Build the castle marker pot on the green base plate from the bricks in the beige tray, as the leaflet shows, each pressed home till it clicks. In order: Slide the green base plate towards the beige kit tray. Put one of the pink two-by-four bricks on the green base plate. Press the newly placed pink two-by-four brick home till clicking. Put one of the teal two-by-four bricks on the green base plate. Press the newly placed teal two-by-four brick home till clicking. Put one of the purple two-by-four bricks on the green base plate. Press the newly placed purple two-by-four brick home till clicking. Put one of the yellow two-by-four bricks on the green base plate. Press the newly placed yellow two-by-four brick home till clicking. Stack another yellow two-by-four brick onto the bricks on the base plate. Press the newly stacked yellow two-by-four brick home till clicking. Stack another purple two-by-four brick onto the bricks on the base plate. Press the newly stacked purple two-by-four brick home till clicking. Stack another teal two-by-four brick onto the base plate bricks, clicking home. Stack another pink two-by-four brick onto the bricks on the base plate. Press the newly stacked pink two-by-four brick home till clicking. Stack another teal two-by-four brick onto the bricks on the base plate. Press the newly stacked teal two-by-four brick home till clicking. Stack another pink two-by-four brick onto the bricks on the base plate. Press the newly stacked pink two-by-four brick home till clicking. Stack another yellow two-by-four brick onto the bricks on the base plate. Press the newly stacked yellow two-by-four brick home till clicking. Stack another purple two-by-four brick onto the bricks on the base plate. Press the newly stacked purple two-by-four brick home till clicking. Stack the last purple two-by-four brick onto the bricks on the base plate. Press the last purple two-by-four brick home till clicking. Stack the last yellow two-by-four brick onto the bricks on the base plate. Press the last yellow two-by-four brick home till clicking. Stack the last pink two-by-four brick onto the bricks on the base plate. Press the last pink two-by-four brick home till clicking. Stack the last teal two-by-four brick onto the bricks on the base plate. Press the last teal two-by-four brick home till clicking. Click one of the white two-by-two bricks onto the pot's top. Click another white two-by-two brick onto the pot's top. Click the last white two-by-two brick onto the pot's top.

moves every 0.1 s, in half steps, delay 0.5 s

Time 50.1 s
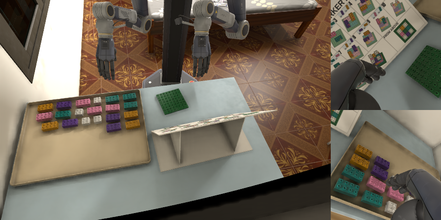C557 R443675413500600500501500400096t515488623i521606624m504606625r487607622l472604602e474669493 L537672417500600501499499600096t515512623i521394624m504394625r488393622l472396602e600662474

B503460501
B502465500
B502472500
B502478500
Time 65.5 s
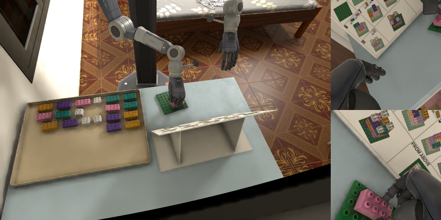C557 R520706388482598490527495404013t513528624i517567625m506544563r490543555l478542551e453654459 L578681437500600500498500600096t515512623i521394624m504394625r488393622l472396602e596576517

R496508501
R497506503
R497506503
hold
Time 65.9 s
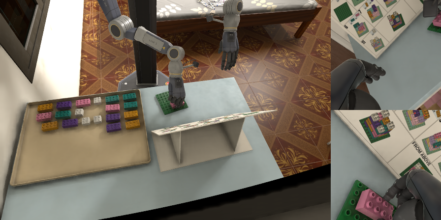C557 R520707388482598490526494404013t511528624i516567625m506544563r490543555l478542551e454654459 L578680437500600500498500600096t515512623i521394624m504394625r488393622l472396602e596576517

hold
Rt503518495i502483495
Rt499500500i500499500
Rt500498500i500501500
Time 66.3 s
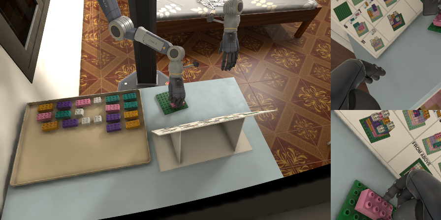C557 R520707388482598490526495404013t512528624i516567625m506544563r490543555l478542551e454654459 L578681437500600500498500600096t515512623i521394624m504394625r488393622l472396602e596576517

Rt500497500i500503500
Rt500497500i500503500
Rt501497500i500503500
R497498503
Ri500499500
R498484501t501497500m500499502r500499502l500499501
